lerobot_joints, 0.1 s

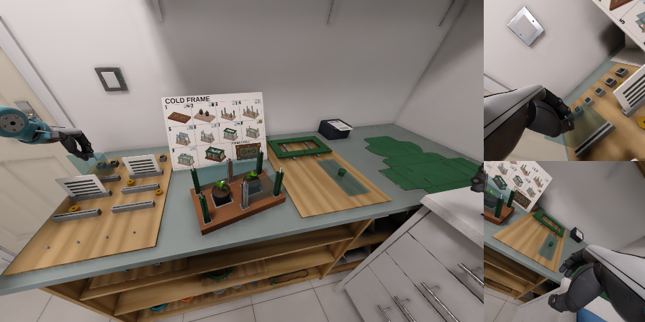R joints 135 95 -90 121 90 -85 23, 425 -427 1051, 0 0 -100, 100 6 0, 46, tips 15 16 124, 24 77 125, 6 77 125. L joints 123 76 -110 74 82 -50 20, 594 588 951, 9 2 -100, -95 -30 -10, 0, tips 15 -41 124, 25 -53 125, 6 -54 125. Torso joints 206. Base. Head 6 37. Camera 198 9 1273, 79 8 -61, 10 -99 0
{"right_j1.pos": 135.4, "right_j2.pos": 95.2, "right_j3.pos": -90.0, "right_j4.pos": 120.8, "right_j5.pos": 90.1, "right_j6.pos": -85.1, "right_j7.pos": 22.5, "right_grip.pos": 48, "right_thumb_x.pos": 15.0, "right_thumb_y.pos": 16.4, "right_thumb_z.pos": 124.3, "right_index_x.pos": 23.8, "right_index_y.pos": 77.3, "right_index_z.pos": 125.4, "right_middle_x.pos": 6.5, "right_middle_y.pos": 77.5, "right_middle_z.pos": 125.3, "left_j1.pos": 122.8, "left_j2.pos": 76.0, "left_j3.pos": -109.9, "left_j4.pos": 74.5, "left_j5.pos": 81.7, "left_j6.pos": -50.0, "left_j7.pos": 19.7, "left_grip.pos": 0, "left_thumb_x.pos": 15.2, "left_thumb_y.pos": -40.8, "left_thumb_z.pos": 124.4, "left_index_x.pos": 24.6, "left_index_y.pos": -53.2, "left_index_z.pos": 125.4, "left_middle_x.pos": 6.0, "left_middle_y.pos": -54.3, "left_middle_z.pos": 124.7, "t1.pos": 206.2, "forward.pos": 0.0, "left.pos": 0.0, "turn_left.pos": 0.0, "pan.pos": 5.8, "tilt.pos": 37.3}

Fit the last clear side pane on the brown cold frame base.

{"right_j1.pos": 135.4, "right_j2.pos": 95.3, "right_j3.pos": -90.0, "right_j4.pos": 120.8, "right_j5.pos": 90.1, "right_j6.pos": -85.1, "right_j7.pos": 22.5, "right_grip.pos": 48, "right_thumb_x.pos": 15.2, "right_thumb_y.pos": 16.3, "right_thumb_z.pos": 124.3, "right_index_x.pos": 23.7, "right_index_y.pos": 76.7, "right_index_z.pos": 125.3, "right_middle_x.pos": 6.5, "right_middle_y.pos": 77.7, "right_middle_z.pos": 125.3, "left_j1.pos": 127.2, "left_j2.pos": 75.0, "left_j3.pos": -106.1, "left_j4.pos": 73.9, "left_j5.pos": 81.6, "left_j6.pos": -58.2, "left_j7.pos": 18.3, "left_grip.pos": 0, "left_thumb_x.pos": 17.2, "left_thumb_y.pos": -56.7, "left_thumb_z.pos": 118.6, "left_index_x.pos": 22.2, "left_index_y.pos": -44.8, "left_index_z.pos": 122.2, "left_middle_x.pos": 5.4, "left_middle_y.pos": -48.2, "left_middle_z.pos": 121.2, "t1.pos": 206.3, "forward.pos": 0.0, "left.pos": 0.0, "turn_left.pos": 0.0, "pan.pos": 5.9, "tilt.pos": 37.3}
